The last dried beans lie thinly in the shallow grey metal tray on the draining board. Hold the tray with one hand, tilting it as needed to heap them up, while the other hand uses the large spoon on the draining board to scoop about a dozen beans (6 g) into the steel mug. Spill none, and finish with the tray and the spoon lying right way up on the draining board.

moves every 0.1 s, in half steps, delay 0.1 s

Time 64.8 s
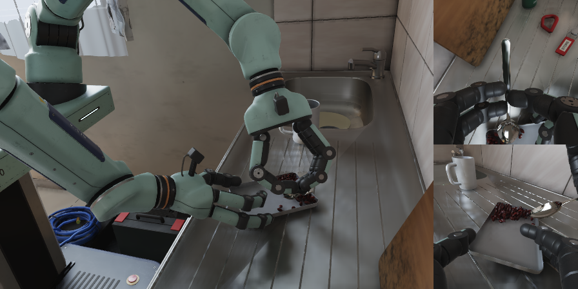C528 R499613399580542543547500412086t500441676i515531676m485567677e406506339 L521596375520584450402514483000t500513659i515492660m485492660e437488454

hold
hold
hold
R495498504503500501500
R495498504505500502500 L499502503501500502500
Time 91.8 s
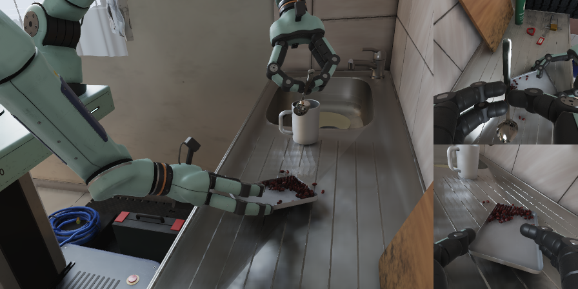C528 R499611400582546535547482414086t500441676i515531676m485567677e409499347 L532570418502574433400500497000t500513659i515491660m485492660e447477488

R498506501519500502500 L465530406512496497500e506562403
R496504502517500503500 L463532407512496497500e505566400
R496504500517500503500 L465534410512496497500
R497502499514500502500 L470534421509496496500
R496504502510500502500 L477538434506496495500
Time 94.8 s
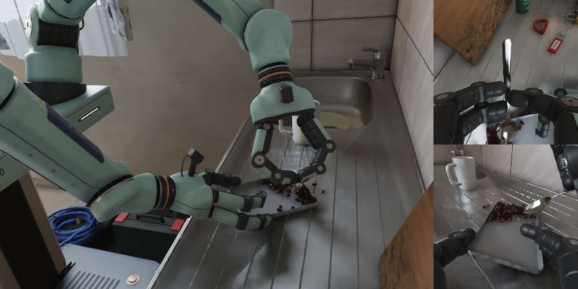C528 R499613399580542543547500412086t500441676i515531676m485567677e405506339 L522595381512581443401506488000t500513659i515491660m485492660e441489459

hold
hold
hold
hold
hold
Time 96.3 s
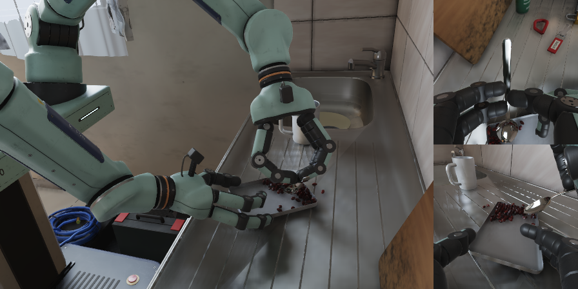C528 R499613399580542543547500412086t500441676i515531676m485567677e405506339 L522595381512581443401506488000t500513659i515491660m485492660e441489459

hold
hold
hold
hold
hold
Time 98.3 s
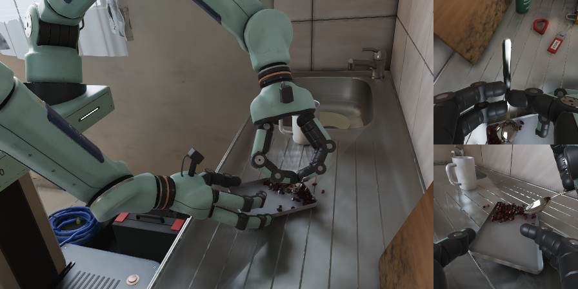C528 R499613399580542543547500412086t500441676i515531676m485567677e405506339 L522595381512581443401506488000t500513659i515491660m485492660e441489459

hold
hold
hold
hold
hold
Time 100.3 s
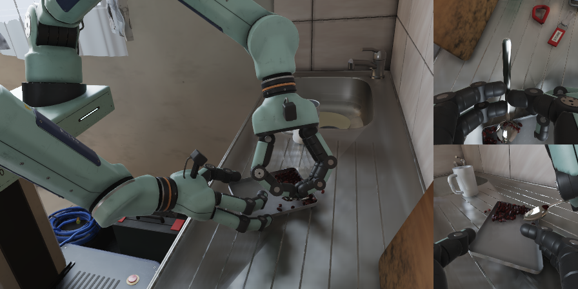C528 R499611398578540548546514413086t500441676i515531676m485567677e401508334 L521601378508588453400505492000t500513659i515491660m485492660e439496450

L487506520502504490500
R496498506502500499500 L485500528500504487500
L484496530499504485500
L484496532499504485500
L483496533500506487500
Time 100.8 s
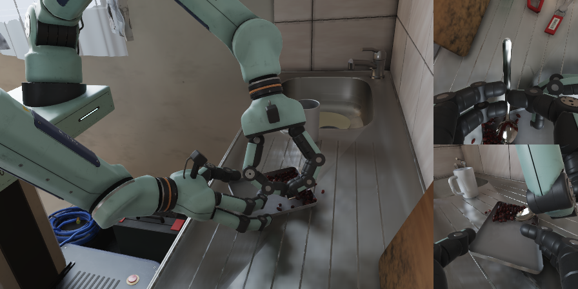C528 R499611398578540548546515413086t500441676i515531676m485567677e401508334 L518601383515587454401515496000t500513659i515491660m485492660e436489452

L483498533499506489500e517516507
L484498532499506489500
L484498530499506489500
L484498530500506491500
L484498530500506491500
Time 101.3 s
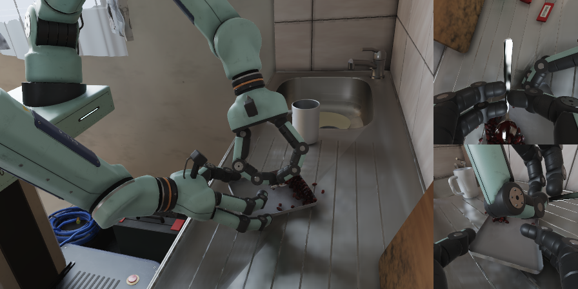C528 R499611398578540548547515413086t500441676i515531676m485567677e401508334 L514600390521586453403525502000t500513659i515492660m485492660e435480460

L485498528500506491500
L490500520501504493500
L494502510502502499500
L495504498507504505500
L497506490513508509500
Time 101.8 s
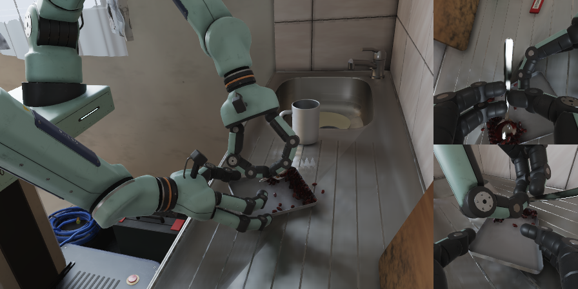C528 R500611399578540548547515413086t500441676i515531676m485567677e401508334 L512599395522586454405529508000t500513659i515492660m485492660e435477464

L499506485519510511500
L498506483521512512500
L498504483524514513500
L498504483524514513500
R495502504500500500500 L497500484524514513500
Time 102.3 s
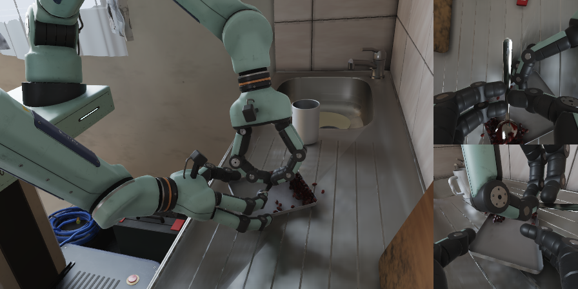C528 R500611398578540548546515413086t500441676i515531676m485567677e401508334 L512601390507595470404515524000t500513659i515492660m485492660e431488448

L495500489524512513500
R495502504497500499500 L489502501523510511500
R496502506495500498500 L487506511523508511500
R496502506495500498500 L484510521521506512500
R496504506493500499500 L482520531520502513500
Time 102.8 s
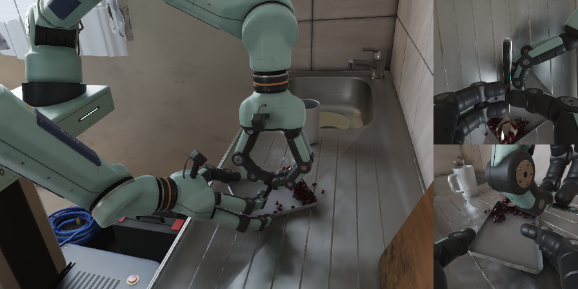C528 R499611399578541547547511412086t500441676i515531676m485567677e402507335 L512599388496599489406500535000t500513659i515491660m485492660e434503441

R496504506492500497500e519522511 L478524537518500514500
R496504506492500497500 L471526541515500513500
R494504505490500498500 L467530543512498510500
R495504504489500496500 L468532544509496509500
R496504506492500497500
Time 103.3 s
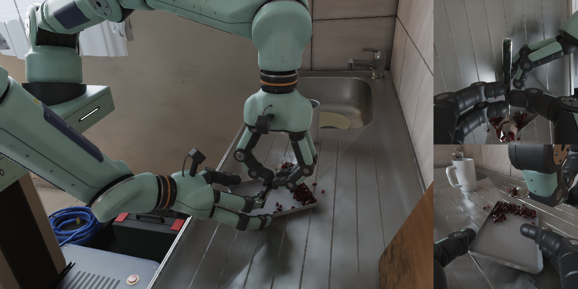C528 R499613399579543543547502412086t500441676i515531676m485567677e405505338 L512598387493600496408495538000t500513659i515491660m485492660e438512441

R496504506495500498500
hold
hold
hold
hold
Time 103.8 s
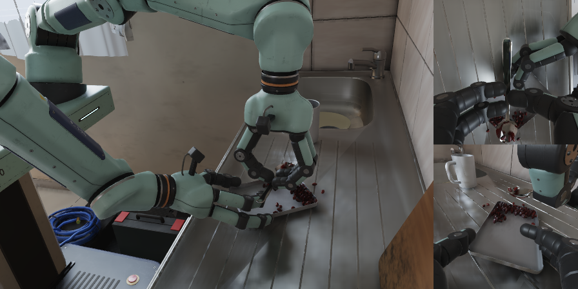C528 R499613399580543542547499412086t500441676i515531676m485567677e406505340 L512598387492600496408494538000t500513659i515491660m485492660e438512441

hold
L470528544
hold
hold
hold
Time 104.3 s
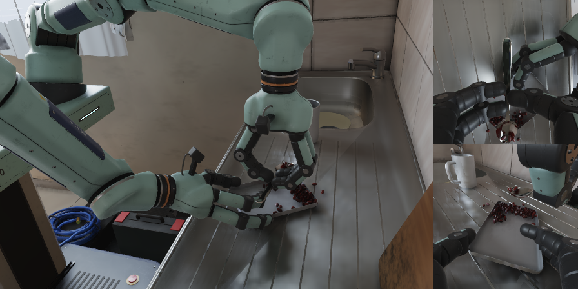C528 R499613399580543542547499412086t500441676i515531676m485567677e406505340 L512598387492600496408494538000t500513659i515491660m485492660e438512441

hold
hold
hold
hold
hold
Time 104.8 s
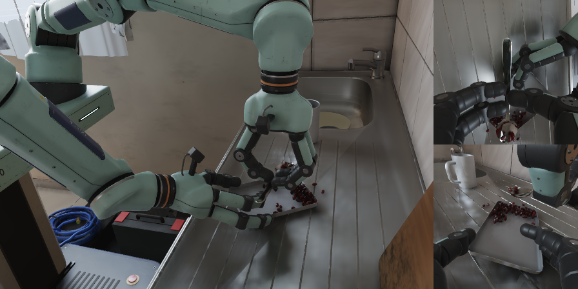C528 R499613399580543542547499412086t500441676i515531676m485567677e406505340 L512598387492600496408494538000t500513659i515491660m485492660e438512441

hold
hold
hold
hold
hold
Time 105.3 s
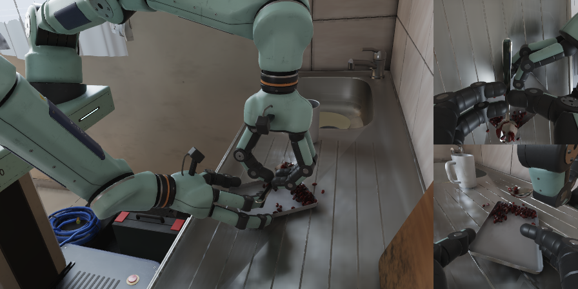C528 R499613399580543542547499412086t500441676i515531676m485567677e406505340 L512598387492600496408494538000t500513659i515491660m485492660e438512441

hold
hold
R497500504502498499500
hold
R495500504
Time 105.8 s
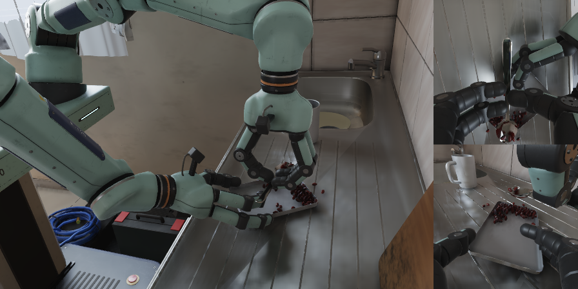C528 R499613399580543543547499412086t500441676i515531676m485567677e405505339 L512598387492600496408494538000t500513659i515491660m485492660e438512441

hold
hold
L470530544
hold
hold
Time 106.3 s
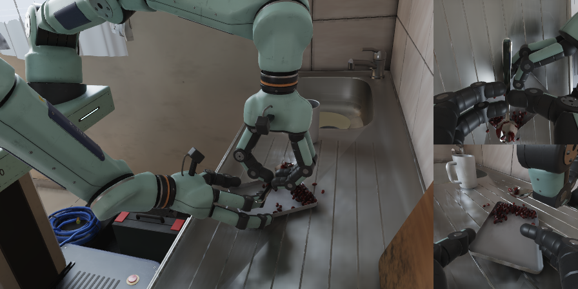C528 R499613399580543543547499412086t500441676i515531676m485567677e405505339 L512598387492600496408494538000t500513659i515491660m485492660e438512441

L475530544503492505500
L479532539498488505500
L484528532493484504500
L490528525487478502500
L494522514480476501500
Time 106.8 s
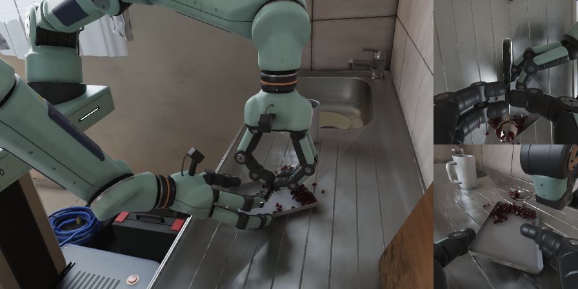C528 R499613399580543543547499412086t500441676i515531676m485567677e405505339 L513599386495599487405499530000t500513659i515491660m485492660e436506442

L497518508479476499500
R497500504503500501500 L504510503479476497500
R497498504505500502500 L505506497477478498500
R497496504510500502500 L509502496476478496500
R497494504512500503500 L512500492475478494500
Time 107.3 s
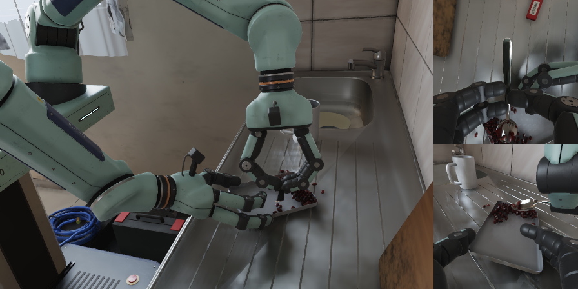C528 R499613399579543543547502412086t500441676i515531676m485567677e405505339 L516600383501595468401505512000t500513659i515491660m485492660e436498446

R496494502513500505500 L507502496478482491500
R496494502513500505500 L502506508481486489500
R496494502511500504500 L498506519487492486500
R495496504507500501500e500534487 L497502526492498484500
R495498504 L493500532497502484500t500497498
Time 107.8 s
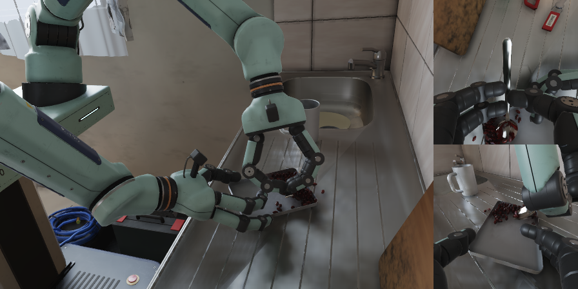C528 R500611398578541547546512412086t500441676i515531676m485567677e402507335 L518601384514588454401514498000t500513659i515491660m485492660e437489453

L492498535499504485500
L491498536499506485500
L490500534498506487500
L489500532499506489500
L488498530499508489500
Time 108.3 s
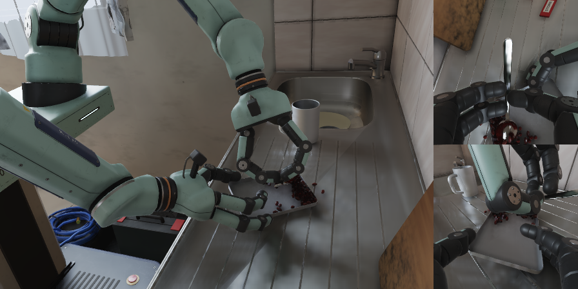C528 R499611398578540547546512412086t500441676i515531676m485567677e401508334 L516600393523585453404528503000t500514659i515492660m485492660e438479465

L488500526500506491500
R495500504503500501500 L492502520500504496500
L495504509503504501500
L499504498509506505500
L499506489515508508500
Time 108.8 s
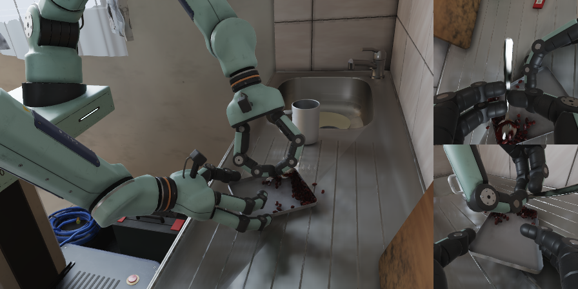C528 R499611399578540547546513412086t500441676i515531676m485567677e401508334 L515600396523586454405531510000t500514659i515492660m485492660e438478467

L498506483519510511500
L498504481521510512500
L500502482524512513500
L498500483525512515500
L497498484525512515500
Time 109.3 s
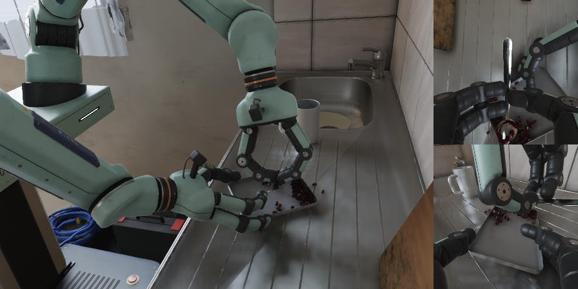C528 R499611398578540548546513412086t500441676i515531676m485567677e401508333 L515601392508595470404516524000t500514659i515492660m485492660e434489450

L488496493526512512500
L480496505526512512500
L479498512521508512500
R496500506499500498500 L476510525520504513500
R496502506497500499500 L475520530516502510500
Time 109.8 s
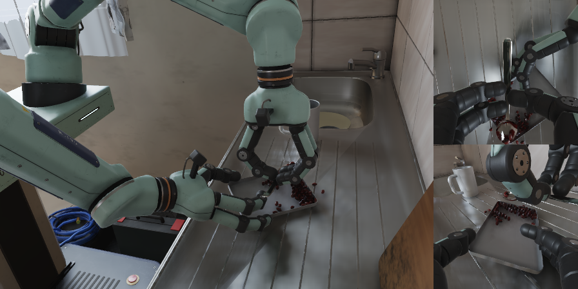C528 R499611398578540547546513412086t500441676i515531676m485567677e401508334 L514598389498599487406503535000t500514659i515492660m485492660e435500444

R496504506493498499500
R496504506489498496500
R497504508489500496500
R496506506489500496500
R496506506488500497500
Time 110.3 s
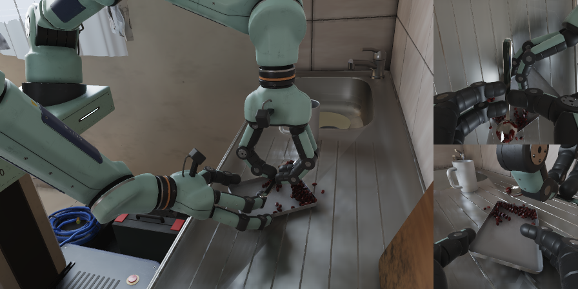C528 R499612399579542545547505412086t500441676i515531676m485567677e403507337 L514597389497600491407501537000t500514659i515492660m485492660e436504443

R495504504489500496500
R496502506 L477524531505496506500
R495502504497500499500
hold
hold
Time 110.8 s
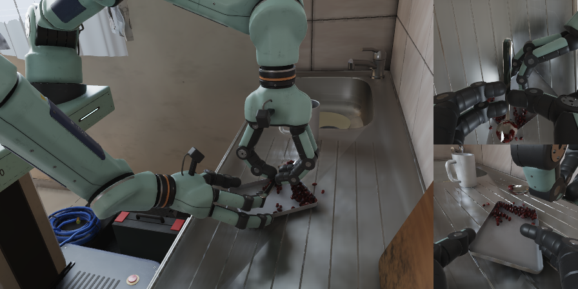C528 R499613399580543542547498412086t500441676i515531676m485567677e406505340 L514597389497600491407500537000t500514659i515492660m485492660e436504443

hold
hold
hold
hold
hold
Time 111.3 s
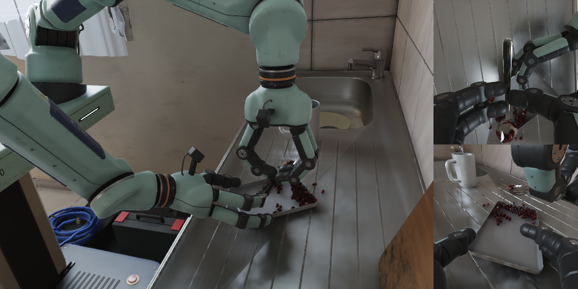C528 R499613399580544542547498412086t500441676i515531676m485567677e406505340 L514597389497600491407500537000t500514659i515492660m485492660e436504443

hold
hold
hold
hold
hold
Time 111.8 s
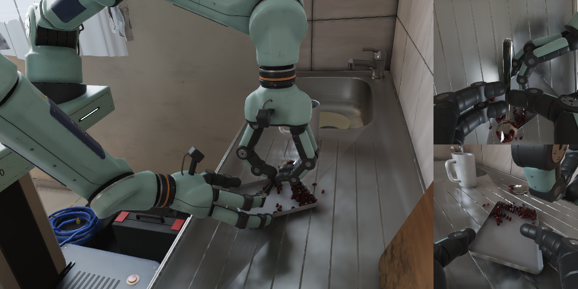C528 R499613399580544541547498412086t500441676i515531676m485567677e406505340 L514597389497600491407500537000t500514659i515492660m485492660e436504443

hold
hold
hold
hold
hold
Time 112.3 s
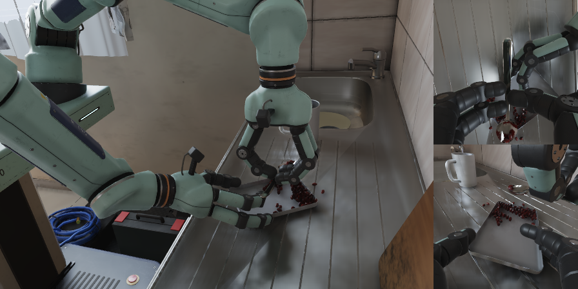C528 R499613399580544541547498412086t500441676i515531676m485567677e406505340 L514597389497600491407500537000t500514659i515492660m485492660e436504443

hold
hold
hold
hold
hold
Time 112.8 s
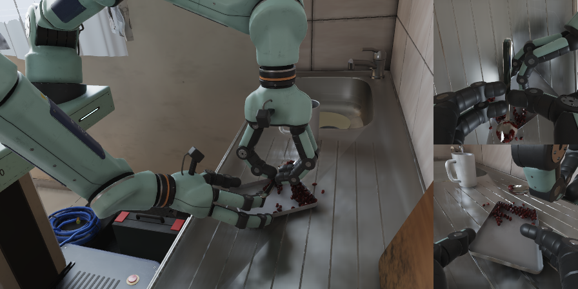C528 R499613399580544541547498412086t500441676i515531676m485567677e406505340 L514597389497600491407500537000t500514659i515492660m485492660e436504443

hold
hold
hold
hold
hold
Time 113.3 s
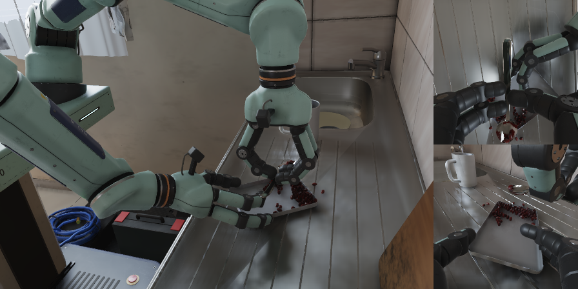C528 R499613399580544541547498412086t500441676i515531676m485567677e406505340 L514597389497600491407500537000t500514659i515492660m485492660e436504443

hold
hold
hold
hold
hold
